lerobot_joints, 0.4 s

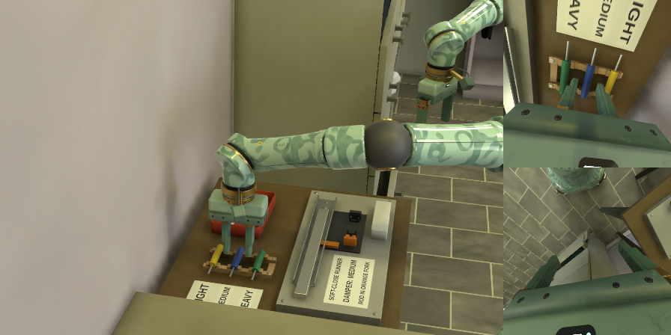R joints 121 13 -98 105 -102 98 -120, 412 4 149, 0 0 -100, 0 100 0, 110. L joints -55 118 38 57 141 -85 -52, 510 605 44, 0 1 -100, 88 47 0, 34. Torso joints 257. Base. Camera -428 1695 981, 57 -68 -46, -76 -65 2
{"right_j1.pos": 121.5, "right_j2.pos": 12.7, "right_j3.pos": -97.9, "right_j4.pos": 105.1, "right_j5.pos": -101.7, "right_j6.pos": 98.4, "right_j7.pos": -120.4, "right_grip.pos": 100, "left_j1.pos": -54.8, "left_j2.pos": 118.0, "left_j3.pos": 38.2, "left_j4.pos": 57.1, "left_j5.pos": 141.1, "left_j6.pos": -85.1, "left_j7.pos": -51.7, "left_grip.pos": 31, "t1.pos": 256.7, "forward.pos": 0.0, "left.pos": 0.0, "turn_left.pos": 0.0}

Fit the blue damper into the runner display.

{"right_j1.pos": 121.5, "right_j2.pos": 12.7, "right_j3.pos": -97.9, "right_j4.pos": 105.1, "right_j5.pos": -101.7, "right_j6.pos": 98.4, "right_j7.pos": -120.4, "right_grip.pos": 100, "left_j1.pos": -57.8, "left_j2.pos": 118.4, "left_j3.pos": 38.5, "left_j4.pos": 56.5, "left_j5.pos": 140.9, "left_j6.pos": -82.1, "left_j7.pos": -53.2, "left_grip.pos": 31, "t1.pos": 256.7, "forward.pos": 0.1, "left.pos": 0.1, "turn_left.pos": 0.0}
